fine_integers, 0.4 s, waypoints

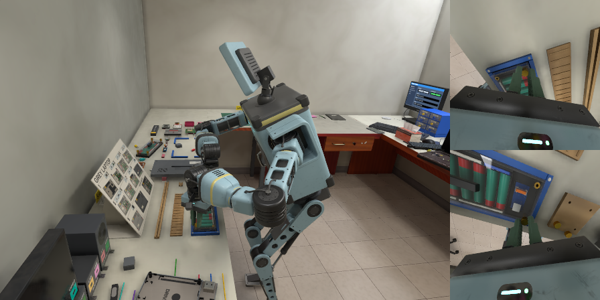R 356 95 847, 0 1 -100, 53 -85 0, 14. L 422 325 847, 1 1 -100, 86 -52 0, 14. Base. Camera 418 1198 1530, -10 -92 -39, -99 10 4
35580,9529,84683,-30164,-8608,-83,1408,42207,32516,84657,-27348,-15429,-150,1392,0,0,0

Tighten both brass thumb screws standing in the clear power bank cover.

35936,9556,84617,-30587,6307,27,888,42152,32408,84656,-31314,-1052,-43,892,-1,-7,0
